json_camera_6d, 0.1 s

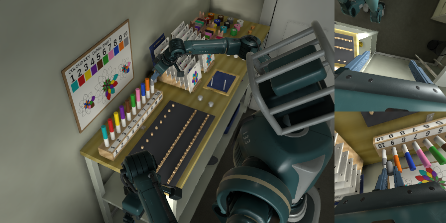R -56 -162 1385, -45 45 77, -47 62 -64, 17. L -61 270 813, 0 71 70, -47 62 -63, 110. Base. Camera 1022, 0 -71 -70
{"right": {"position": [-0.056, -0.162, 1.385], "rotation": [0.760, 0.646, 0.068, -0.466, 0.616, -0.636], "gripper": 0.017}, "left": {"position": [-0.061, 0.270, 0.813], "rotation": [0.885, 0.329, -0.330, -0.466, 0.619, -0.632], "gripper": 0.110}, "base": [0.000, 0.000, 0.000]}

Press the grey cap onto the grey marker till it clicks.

{"right": {"position": [-0.066, -0.190, 1.391], "rotation": [0.759, 0.648, 0.071, -0.467, 0.617, -0.634], "gripper": 0.000}, "left": {"position": [-0.061, 0.270, 0.813], "rotation": [0.885, 0.329, -0.330, -0.466, 0.619, -0.632], "gripper": 0.110}, "base": [0.000, 0.000, 0.000]}
